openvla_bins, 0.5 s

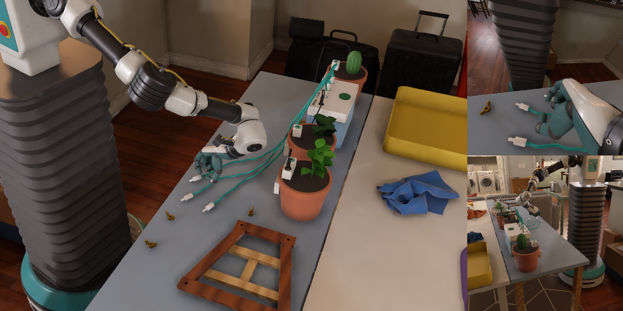R -91 68 1474, -35 88 33, -61 -48 63, 15, tips 18 26 106, 18 68 107, 7 44 74, -10 40 66, -22 39 60. Base. Camera 1844, 2 -77 -63

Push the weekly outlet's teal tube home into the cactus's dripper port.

119 132 123 136 130 131 38 128 128 128 128 128 128 128 128 128 128 128 128 128 128 128 128 128 128
